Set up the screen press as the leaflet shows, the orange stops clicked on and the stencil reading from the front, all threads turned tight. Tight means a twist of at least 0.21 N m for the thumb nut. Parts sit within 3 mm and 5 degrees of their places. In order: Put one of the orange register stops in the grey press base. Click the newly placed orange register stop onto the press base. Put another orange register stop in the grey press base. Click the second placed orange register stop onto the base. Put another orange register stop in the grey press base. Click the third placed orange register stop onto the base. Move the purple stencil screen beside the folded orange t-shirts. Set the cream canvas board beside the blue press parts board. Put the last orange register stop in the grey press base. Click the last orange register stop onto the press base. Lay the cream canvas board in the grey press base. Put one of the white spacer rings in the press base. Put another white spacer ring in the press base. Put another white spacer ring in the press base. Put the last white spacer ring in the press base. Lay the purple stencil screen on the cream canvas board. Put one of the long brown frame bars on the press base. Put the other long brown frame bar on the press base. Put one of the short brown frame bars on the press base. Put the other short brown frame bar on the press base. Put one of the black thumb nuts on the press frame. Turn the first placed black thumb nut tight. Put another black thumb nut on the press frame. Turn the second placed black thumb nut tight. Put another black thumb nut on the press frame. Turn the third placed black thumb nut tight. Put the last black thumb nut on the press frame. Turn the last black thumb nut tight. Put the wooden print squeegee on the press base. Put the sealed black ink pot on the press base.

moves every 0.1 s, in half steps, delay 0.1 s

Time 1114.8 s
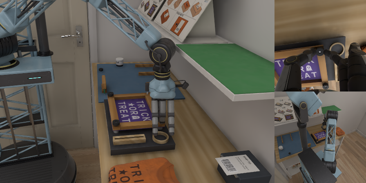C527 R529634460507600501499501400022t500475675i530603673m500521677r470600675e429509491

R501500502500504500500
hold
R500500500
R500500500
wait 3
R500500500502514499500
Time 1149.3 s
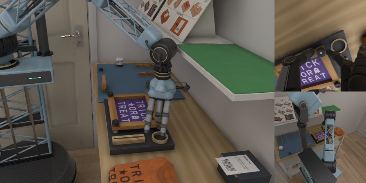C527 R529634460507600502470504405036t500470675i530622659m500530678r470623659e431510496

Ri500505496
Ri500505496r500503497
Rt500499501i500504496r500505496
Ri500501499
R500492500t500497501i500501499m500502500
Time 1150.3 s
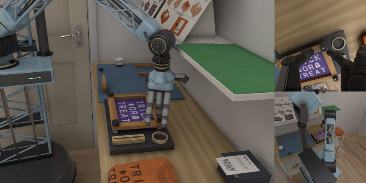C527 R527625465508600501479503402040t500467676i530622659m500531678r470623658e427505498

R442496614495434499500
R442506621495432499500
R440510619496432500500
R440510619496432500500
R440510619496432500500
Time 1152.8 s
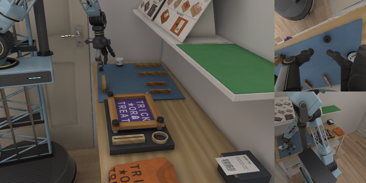C527 R448637620511599498521499598041t500467676i530622659m500531678r470623658e407484549

R480512537500480500500
R491510520500490500500
R497508507
R500506500
hold
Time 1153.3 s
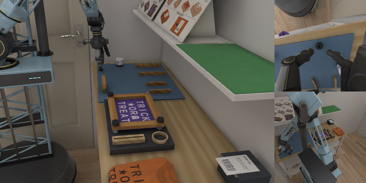C527 R444640627511599498507501600041t500467676i530622659m500531678r470623658e410487554

hold
hold
R499506498
R499516498
R497528499
R496534498
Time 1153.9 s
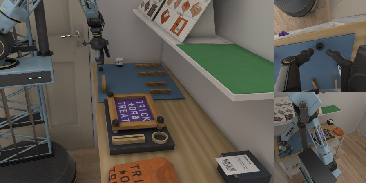C527 R444642627511599499507501600041t500467676i530622659m500531678r470623658e411488555

R499530498
R499520498
R500510500
R500504500
R500502500
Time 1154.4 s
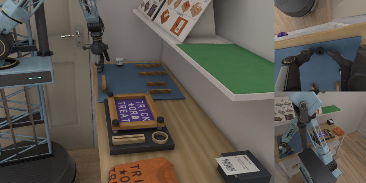C527 R444648627511599499507501600041t500467676i530622659m500531678r470623658e413491558

Rt500502500i500503497m500498500
Rt500505500m500495500
hold
Rt500505500i500503497m500495500
Rt500505500m500495500
Rt500505500m500495500
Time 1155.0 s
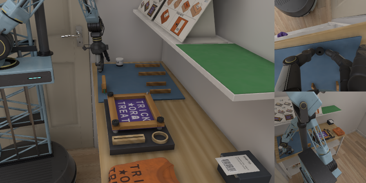C527 R444649627511599499507500600031t500471676i530621660m500526678r470623658e413491558

Rt500505500m500495500
Rt500501499m500498499
Rt500503499i500502498m500494498r500500499
Rt500506497i500499501m500489496r500496503
Rt500508498i500495504m500488496r500492506
Ri500493506r500493506
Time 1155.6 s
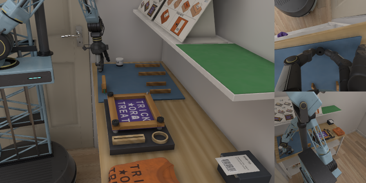C527 R444649627511599499507501600026t500474676i530620661m500523678r470620661e413491558

Ri500492506r500495504
Ri500493505r500497502
Ri500495503
R500498500
R504490495502498499500i500501499r500498501
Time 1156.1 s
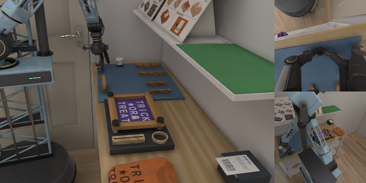C527 R444649627511599499507501600025t500475676i530607671m500523678r470609669e413491558

R510480485500494500500r500497502
R524476462501488502500
R540478442501484502500r500496502
R555482416501478502500r500498501e495484440
R562484405498474501500e481476456
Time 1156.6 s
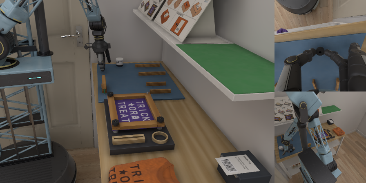C527 R450644620511599500499500600024t500475676i530603673m500523678r470606672e413489549

R566482400498472501500r500497501e475476466
R568482399500472500500e477480469
R567484402500472500500e484486470
R564484404498474501500r500495502e498494454
R564484404498474501500e508502435
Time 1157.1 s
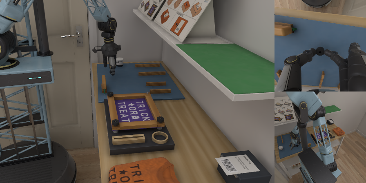C527 R467640594510600502474500596024t500475676i530603673m500523678r470601673e408484538

R564484404500472500500r500495502
R566486403499472498500
R566486400499472498500
R569484396500472500500
R569482394500472500500
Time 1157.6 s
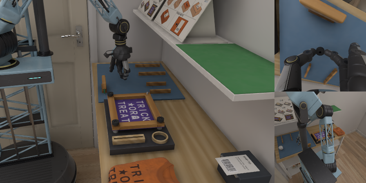C527 R485636568508600504450501586024t500475676i530603673m500523678r470596676e412486518

R570484395500470500500
R570484398501470497500
R569484396501472497500
R565484401501472497500e511532436
R559486411500476500500
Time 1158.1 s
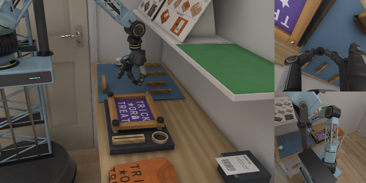C527 R504631540507600506428501570024t500475676i530603673m500523678r470596676e416494496

R549490429499480498500
R536496446499486498500
R522502466499490498500
R512506481
R503508493
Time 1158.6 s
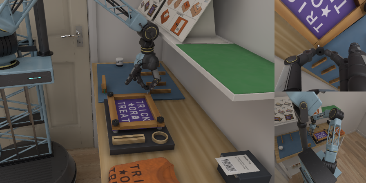C527 R516629522506600508417501556024t500475676i530603673m500523678r470596676e418502485

R502506499
hold
hold
hold
hold
R498502501
